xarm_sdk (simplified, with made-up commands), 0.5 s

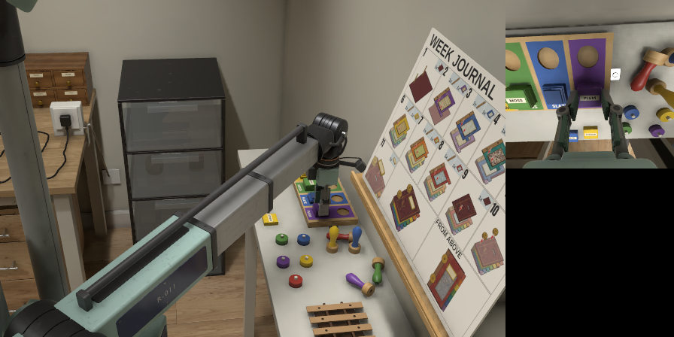R 437 710 895, 0 0 -100, 27 -96 0, 37. Base. Camera 402 -551 1788, -10 84 -53, 99 14 3
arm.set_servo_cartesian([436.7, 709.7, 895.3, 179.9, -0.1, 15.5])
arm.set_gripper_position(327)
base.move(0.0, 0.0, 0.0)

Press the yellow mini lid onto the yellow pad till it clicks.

arm.set_gripper_position(426)
base.move(-0.2, -0.1, 0.0)
